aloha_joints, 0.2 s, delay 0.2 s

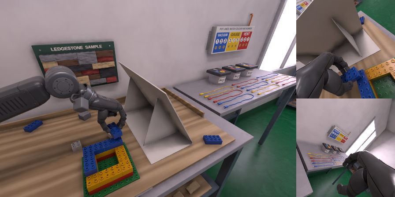R joints 151 71 -86 118 67 -96 56, 447 -370 359, 49 -18 -85, 80 -30 52, 50, tips 15 14 124, 24 79 125, 7 79 125, -10 40 66, -22 39 59. L joints 113 49 -86 101 100 -65 1, 528 142 113, 1 0 -100, -61 79 -1, 27, tips 16 -25 124, 23 -67 125, 6 -67 125, -10 -41 58, -22 -41 53. Torso joints 178. Base. Camera 176 3 426, 88 4 -48, 4 -100 -1
[1.970, 0.863, -1.500, 1.766, 1.750, -1.129, 0.013, 0.28, 0.016, -0.025, 0.124, 0.023, -0.067, 0.125, 0.006, -0.067, 0.125, -0.010, -0.041, 0.058, -0.022, -0.041, 0.053, 2.632, 1.231, -1.503, 2.055, 1.174, -1.684, 0.974, 0.52, 0.015, 0.014, 0.124, 0.024, 0.079, 0.125, 0.007, 0.079, 0.125, -0.010, 0.040, 0.066, -0.022, 0.039, 0.059, 0.178, 0.000, 0.000, 0.000]

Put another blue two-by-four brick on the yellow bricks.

[1.956, 0.886, -1.455, 1.973, 1.773, -1.120, 0.054, 0.13, 0.016, -0.040, 0.120, 0.023, -0.060, 0.123, 0.006, -0.058, 0.123, -0.010, -0.041, 0.057, -0.022, -0.042, 0.051, 2.631, 1.230, -1.504, 2.054, 1.173, -1.683, 0.974, 0.52, 0.015, 0.014, 0.124, 0.024, 0.080, 0.125, 0.007, 0.080, 0.126, -0.010, 0.040, 0.066, -0.022, 0.039, 0.059, 0.178, 0.000, 0.000, 0.000]
